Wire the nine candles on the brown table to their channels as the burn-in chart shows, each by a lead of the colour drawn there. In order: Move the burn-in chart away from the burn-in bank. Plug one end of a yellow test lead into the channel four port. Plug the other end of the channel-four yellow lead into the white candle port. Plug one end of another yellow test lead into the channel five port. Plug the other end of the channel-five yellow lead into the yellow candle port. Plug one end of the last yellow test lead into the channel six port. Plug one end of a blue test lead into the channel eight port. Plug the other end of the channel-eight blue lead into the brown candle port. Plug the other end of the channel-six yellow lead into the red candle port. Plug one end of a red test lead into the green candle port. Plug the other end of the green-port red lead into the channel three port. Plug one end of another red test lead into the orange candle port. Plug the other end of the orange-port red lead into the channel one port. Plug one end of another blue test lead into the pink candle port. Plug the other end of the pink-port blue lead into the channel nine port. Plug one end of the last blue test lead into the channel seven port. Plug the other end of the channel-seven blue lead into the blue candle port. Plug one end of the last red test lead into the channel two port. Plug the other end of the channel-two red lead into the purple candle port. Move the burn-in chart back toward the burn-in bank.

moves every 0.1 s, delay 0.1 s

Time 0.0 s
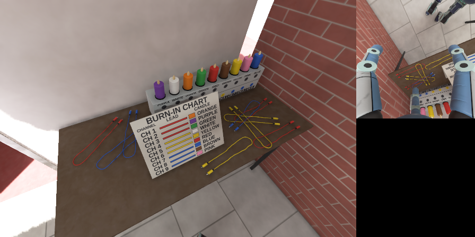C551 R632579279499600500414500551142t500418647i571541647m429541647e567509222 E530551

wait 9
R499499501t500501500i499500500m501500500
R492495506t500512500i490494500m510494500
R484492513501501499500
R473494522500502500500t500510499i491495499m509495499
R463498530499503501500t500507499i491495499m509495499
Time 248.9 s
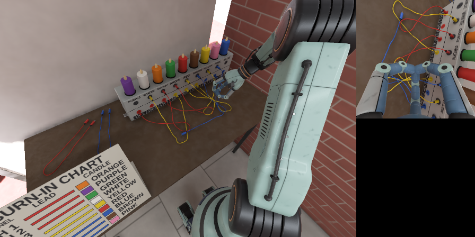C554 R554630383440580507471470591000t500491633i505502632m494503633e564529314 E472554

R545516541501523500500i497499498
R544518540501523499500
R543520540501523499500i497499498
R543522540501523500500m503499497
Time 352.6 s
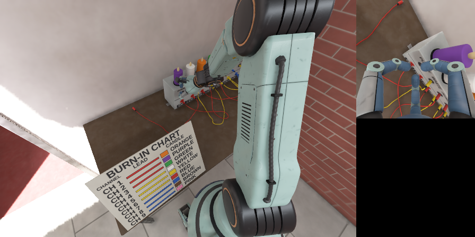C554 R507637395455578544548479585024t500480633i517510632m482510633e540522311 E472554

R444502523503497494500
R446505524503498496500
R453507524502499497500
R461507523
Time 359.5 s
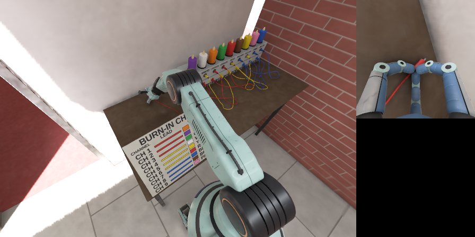C554 R455685430459580544535470588005t500489632i508505630m491506633e509582340 E472554

R500493500t500504497m505496495
R500489500t500505497i498499500m506495495
R500486500i497498499m506495495
R500483500t500505496i496497497m507494494
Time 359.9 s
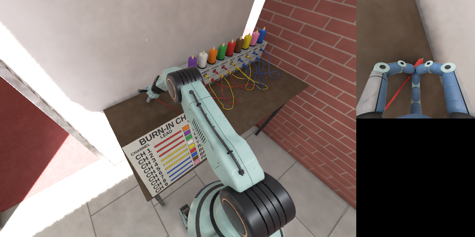C554 R455682430459580544535469588004t500490632i508505631m491506632e510580340 E472554

R500482500t500506496
R500483500i495496496m508493493
R500488500t500507495m509493492
R500494500t500508495i493496495m510493492
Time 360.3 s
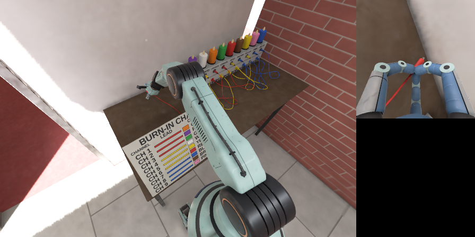C554 R455675430459580544535469588002t500490632i506503629m492506632e510574339 E472554

hold
Rt500509494i492496494m511492491
Rt500509494i491495494m512492490
R501494499t500510493m513491489
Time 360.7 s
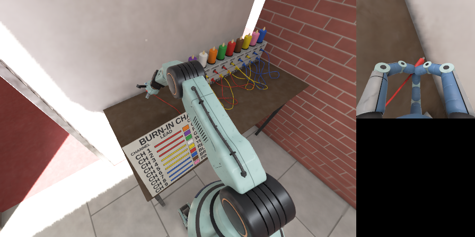C554 R455674430459580544535470588001t500491632i505503629m492506632e510573338 E472554

R501482499i490494493
R505468498t500511492i490494492m514490488
R512458495t500512492i489494491m515490487
R523453491500501501500t500512491i488493490m516489486
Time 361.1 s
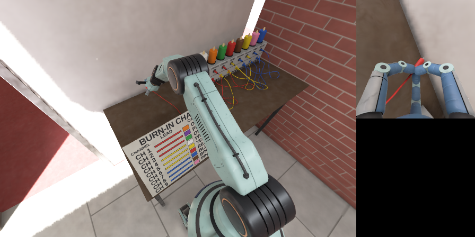C554 R456666429459580544536469588001t500491632i505503630m492506633e511567337 E472554

R535454487501502501500t500513491m516489485
R545461485501502501500t500513490i487492489m517488484
R553470484501503501500t500514489i486492488m518488483
R558479485501504501500
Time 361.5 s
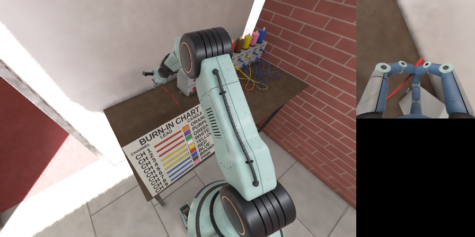C554 R472645424458578547539468587001t500491633i505503630m492506633e520547330 E472554

R561487486502504501500t500515489i485491487m519487482
R564493488502504502500t500516488i484491486m520487481
R565499490502504502500
R565504493502504501500t500517487i483490484m521486479
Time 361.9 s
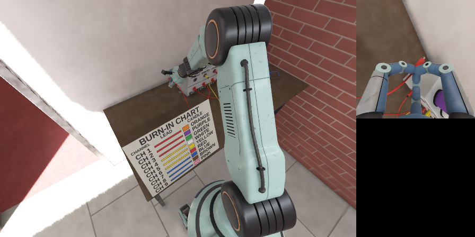C554 R499640418459575552545467583001t500491633i505503630m492507634e533534323 E472554

R563508496502504501500t500517486i482489483m522485478
R562513501502505502500t500514489i486491488m518487483
R561518506502505502500t500513490i487492489m517488484
R552522513502504502500
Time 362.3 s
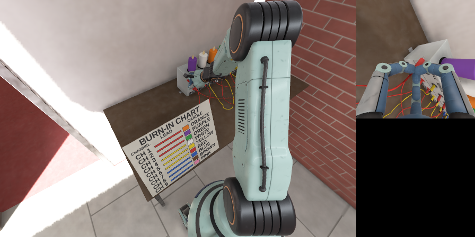C554 R526644418461572558551465578000t500491633i505503631m492506634e545533324 E472554

R539524521502504502500
R522523523502503501500t500514489i486491488m518488483
R507518521t500516487i484490485m520487480
R497510514t500517486i482489483m522486478
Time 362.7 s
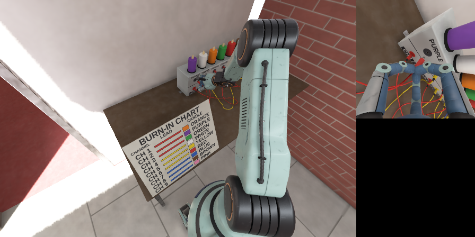C554 R540653425462569561555465575000t500491634i505503631m492506634e554543332 E472554

R497504506t500518485i481489482m522485476
hold
R500500500
hold
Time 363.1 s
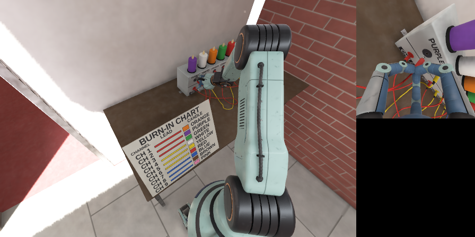C554 R540655429462569561556464575000t500491634i505503631m492506634e554546334 E472554

R498500502
R496500505499501498500
R495500507498501498500
R496500506
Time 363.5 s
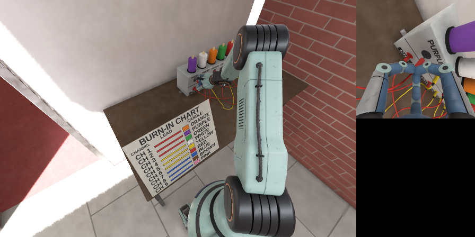C554 R539655430463570561556464575000t500491634i505503631m492506634e553546335 E472554

R497500505
R497500504
R496500505
R495499507
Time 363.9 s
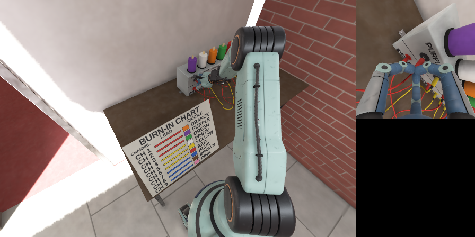C554 R538656432464571560556465575000t500491634i505503631m492506634e552548336 E472554

R494499508
R494500509
R494500509
R496501506
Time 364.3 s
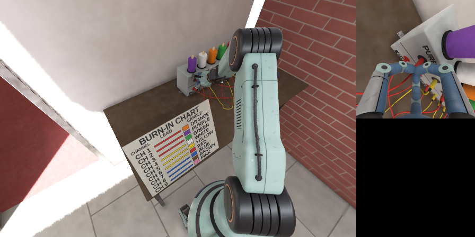C554 R536656434464571560556465575000t500491633i504503630m492506634e552549337 E472554

R497500504
R499500502
R500500500
R501500498
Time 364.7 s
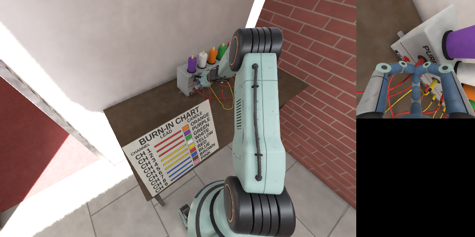C554 R536655434464571560556465575000t500491634i504503630m492506634e552548336 E472554

R501500498
Rt500517486i483490484m521486478
Rt500518485i482489483m522486477
Ri481489482m523485476
hold
R501500499t500516486i484490484m520486479
R501500500t500504493i496497494m508493489
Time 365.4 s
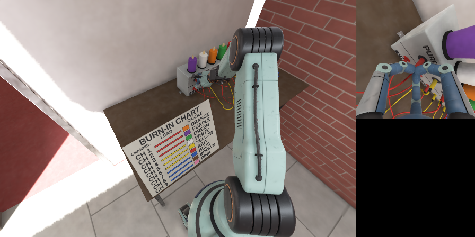C554 R537655433464571560556464575000t500492634i504503631m492506634e552548336 E472554

R502500498t500490497i510505500m493502496
R504499495t500485500i516509502m488505498
R506496491t500484503m486507501
R507492488t500493501m492505502
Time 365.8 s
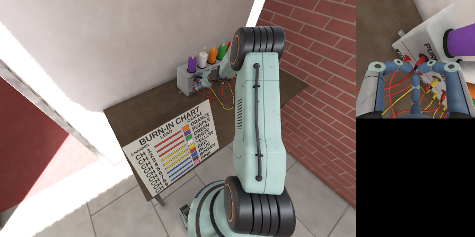C554 R538655432464571560556465575020t500480632i515509631m485509631e552548336 E472554

R506487486m497502501
R505484484
R501479478499499499500t500501500
R495472470497497498500
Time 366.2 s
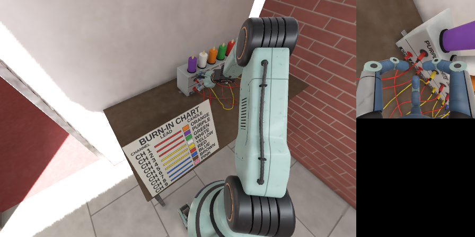C554 R540649425464571561556464575032t500476633i521512633m479512632e553541331 E472554

R488469465495494496500
R483471463492491494500
R481473464490488493500
R480475465489487492500
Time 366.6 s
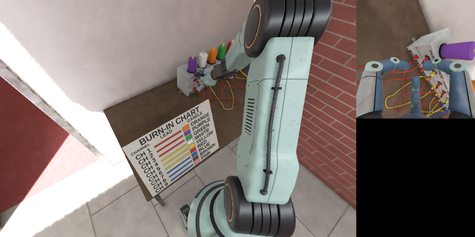C554 R535637410463578551545467583031t500477633i521512633m479512633e550528319 E472554

R479477464487486491500
R476477462486484490500
R474477461485483488500
R473478459484482487500
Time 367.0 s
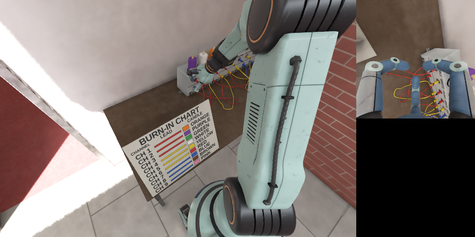C554 R525627393466590528522479595031t500477633i521512633m479512633e546519307 E472554

R474480460483482488500
R474482461483482488500
R474484461483482487500
R473486461483482487500
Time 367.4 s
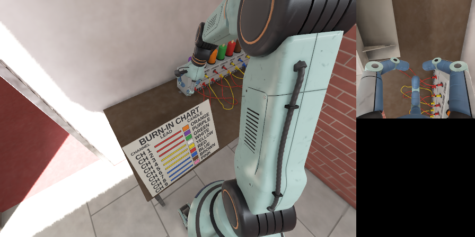C554 R516619377477597502497497600031t500477633i521512633m479512633e540516301 E472554

R473488461484482488500
R473490461484481488500
R474492462483482488500
R474495462483482488500
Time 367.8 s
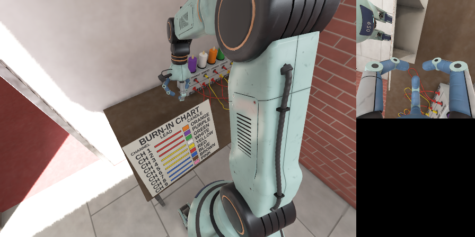C554 R504613357502596474469526592031t500477633i521512633m479512633e532516300 E472554

R475498463484483488500
R479502465486485489500
R485506470490488492500
R492509478494493496500
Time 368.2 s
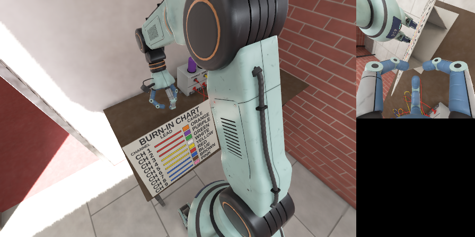C554 R496612343523588458457548576031t500477633i521512633m479512633e522520302 E472554

R497508487496497498500
R500505494
hold
hold
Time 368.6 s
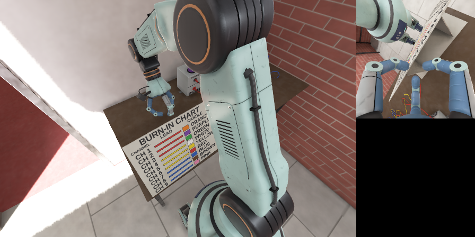C554 R494615336530584455454555570031t500477633i521512633m479512633e519522302 E472554

hold
R500505497500499500500
R501510494500498500500
R502512492500498500500
R502512492500498500500
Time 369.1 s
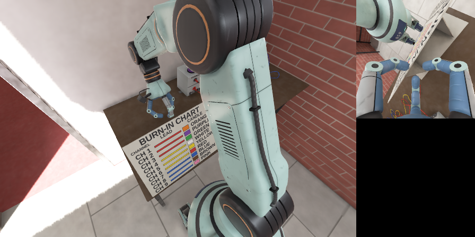C554 R494617335531584455453555569031t500477633i521512633m479512633e518522302 E472554

R503512493
R504513494
R505513494
R504513494
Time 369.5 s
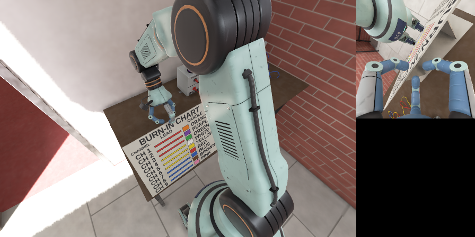C554 R495623332532584455452555568031t500477633i521512633m479512633e518522301 E472554

R503510495
R502506497
R501503499
hold
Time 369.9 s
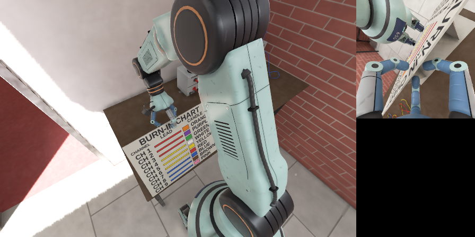C554 R497627330532584455452555568031t500477633i521512633m479512633e518522302 E472554

hold
hold
R502498498t500505500i496497500m504497500
R503497496
Rt500504500i496497500m504497500
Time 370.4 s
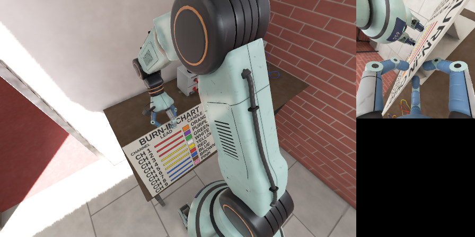C554 R497627329532584455452555568029t500478633i520512633m480512633e518522301 E472554

Rt500503500i495498500m504498500
Rt500503500i495498500m504498500
Rt500504500i495498500m505498500
Rt500504500i496497500m504498500
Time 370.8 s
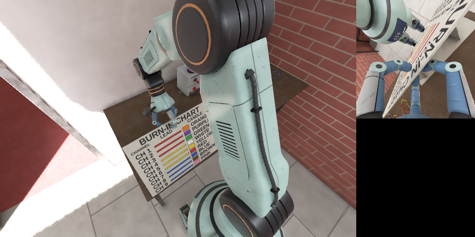C554 R498627329532584455452555568017t500483633i514508633m485508633e518521301 E472554

Rt500504500i496497500m504497500
Rt500505500i495497500m504497500
Rt500505500i495497500m505497500
Rt500500499i495497499m500500499
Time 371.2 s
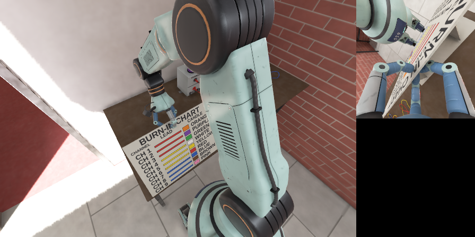C554 R498627329532584455452555568007t500488633i510506633m490506633e518521301 E472554

R500499500t500501499i498498499m501499499
R500497500t500505496i495496494m505496495
R501493500t500509494i491493491m510494492
R501488500t500510493i489492489m512492490
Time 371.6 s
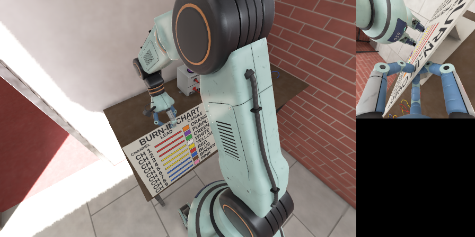C554 R498626329532584455452555568003t500489633i506505633m492505632e518521301 E472554

R502483501501500501500t500510493i490492491m510493492
R505477504
R508474506
R506483504500500500500m509492492
